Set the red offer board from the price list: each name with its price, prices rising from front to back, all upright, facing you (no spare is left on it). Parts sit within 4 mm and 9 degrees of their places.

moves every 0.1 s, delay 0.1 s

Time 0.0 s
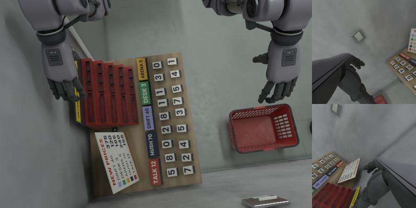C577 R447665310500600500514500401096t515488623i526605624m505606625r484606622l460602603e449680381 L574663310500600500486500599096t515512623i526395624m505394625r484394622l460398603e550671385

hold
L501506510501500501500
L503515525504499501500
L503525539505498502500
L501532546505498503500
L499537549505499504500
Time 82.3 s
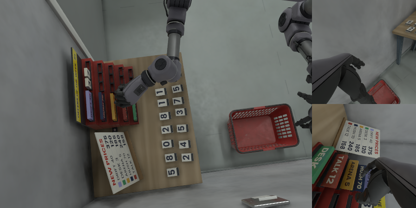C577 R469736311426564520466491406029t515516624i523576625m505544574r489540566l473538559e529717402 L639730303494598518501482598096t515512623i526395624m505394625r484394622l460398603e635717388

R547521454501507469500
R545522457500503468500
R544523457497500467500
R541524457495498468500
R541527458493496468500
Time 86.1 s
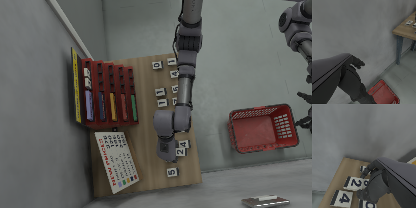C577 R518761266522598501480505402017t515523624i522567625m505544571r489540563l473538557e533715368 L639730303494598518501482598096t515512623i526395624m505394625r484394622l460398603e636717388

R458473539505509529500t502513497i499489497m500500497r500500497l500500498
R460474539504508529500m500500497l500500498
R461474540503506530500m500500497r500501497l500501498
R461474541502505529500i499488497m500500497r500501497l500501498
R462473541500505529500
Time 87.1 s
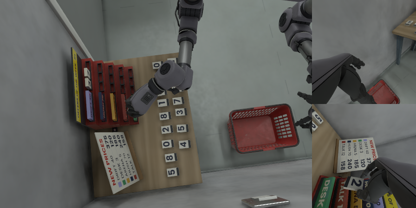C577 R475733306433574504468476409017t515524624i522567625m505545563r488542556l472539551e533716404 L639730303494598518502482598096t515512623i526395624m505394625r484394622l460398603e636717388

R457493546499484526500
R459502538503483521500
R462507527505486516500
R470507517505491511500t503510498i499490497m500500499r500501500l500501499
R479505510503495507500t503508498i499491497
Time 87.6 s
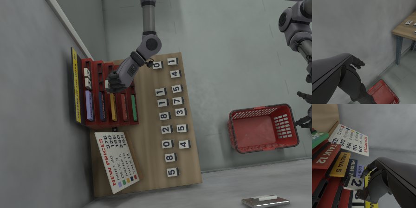C577 R453729326410541483504469405017t515524624i522567625m505545563r488542556l472539551e490694435 L639730303494598518502482598096t515512623i526395624m505394625r484394622l460398603e636717388

R489503505502497503500t503504499i500495498
R495502503501499501500t502505499m500500502r500499501l500499501
R498500501t501506499i499495499r500499502l500499502
Rm500499503
hold
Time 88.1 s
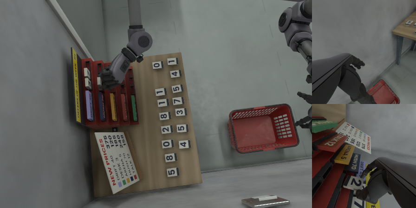C577 R446730329409536480511472404019t517523624i522567625m505545564r488542557l472539551e480686436 L639730303494598518502482598096t515512623i526395624m505394625r484394622l460398603e636717388

hold
hold
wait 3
R501501499502500501500
R502503499503499502500
R502504501
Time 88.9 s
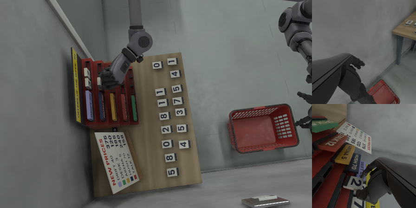C577 R447730329408535480511474404018t516523624i522568625m505544566r488542558l472539552e481687436 L639730303494598518501482598096t515512623i526395624m505394625r484394622l460398603e636717388

R500505503502500501500
R499506500505500501500
R500506495508500501500
R500505494508500500500
R500505496507500499500
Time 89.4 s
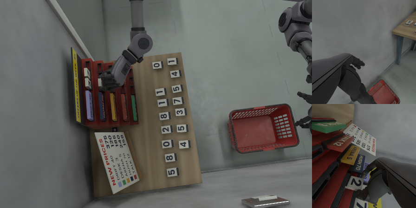C577 R447733328408535483512483402018t516523624i522568625m505544566r488542558l472539552e483689435 L639730303494598518501482598096t515512623i526395624m505394625r484394622l460398603e636717388

hold
hold
Rt500505499r500500501l500500501
hold
Rt500504499i500496499
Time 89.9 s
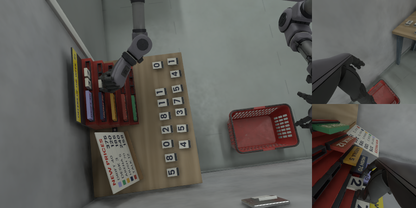C577 R447734328408536484512488401018t516523624i522568625m505544566r488542558l472539553e484691434 L639730303494598518501482598096t515512623i526395624m505394625r484394622l460398603e636717388

Rt500501500i500499500r500500499
R500501500t501500500i500501500r500500499l500500499
Rt501499500
Ri500501500
R501500500t500499500i500501500
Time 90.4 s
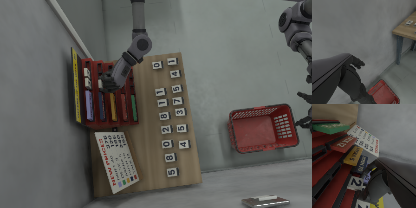C577 R447734328408536484512488401020t516521624i522569625m505544566r488542558l472539552e484691434 L639730303494598518501482598096t515512623i526395624m505394625r484394622l460398603e636717388

R503499500t500497500i500503500
R508497501t500495500i501506500m500500503r500499502l500499502
R514497503501500498500t499496500m500500505r500499505l500499504
R524503507503501491500i500504500m500500506r500498506l500499505
R532510512505502483500m500500505r500499505l500499504
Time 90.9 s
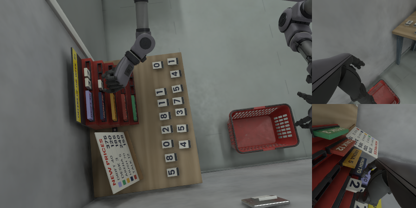C577 R451734329409539485511489401027t516517624i523575625m505544569r489541561l473538555e487692436 L639730303494598518501482598096t515512623i526395624m505394625r484394622l460398603e636717388

R538513518507505474500r500499503l500499503
R539514521508507469500m500500502r500500502
R541516521508505467500l500500501
R543517519507503465500l500500501
R546519517507501464500
